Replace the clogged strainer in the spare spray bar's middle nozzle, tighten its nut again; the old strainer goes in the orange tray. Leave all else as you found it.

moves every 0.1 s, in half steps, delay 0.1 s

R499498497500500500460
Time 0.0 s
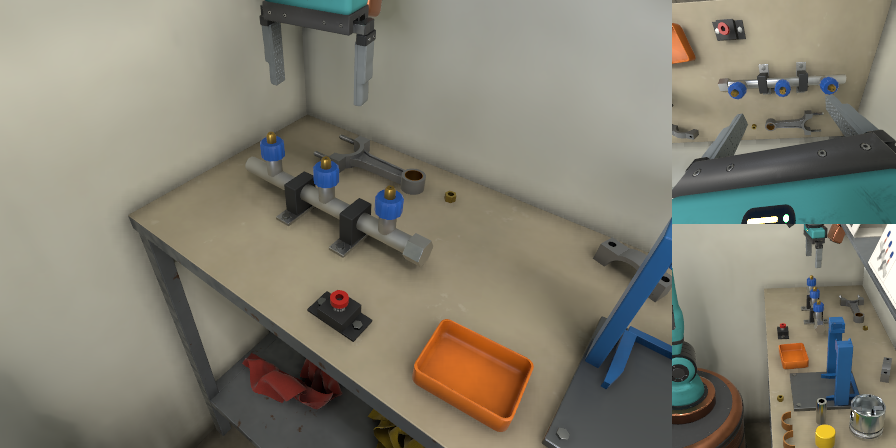C541 R496564387500600500413500549110

R501508498500506500460
R501522498500516500460
R502538501500528500471
R502550501500538500500
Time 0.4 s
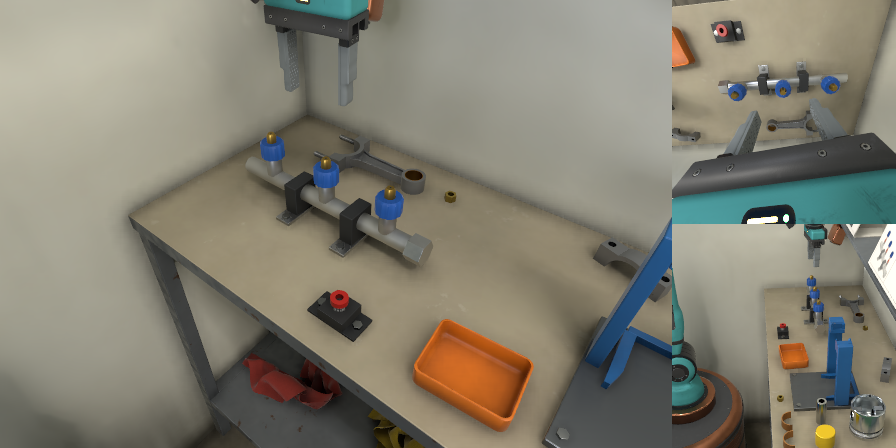C541 R496566387500600500415500552059

R504558501500542500500
R504560501500544500500
R506562502500546500500
R506560502501546498500
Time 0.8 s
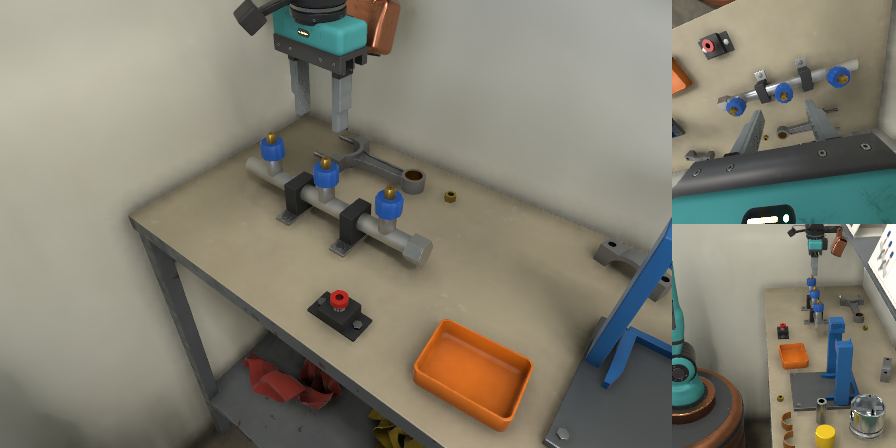C541 R497576388500600500431500573057

R506560502501546498500
R504560501501544498500
R502568501500536500500
R501578498
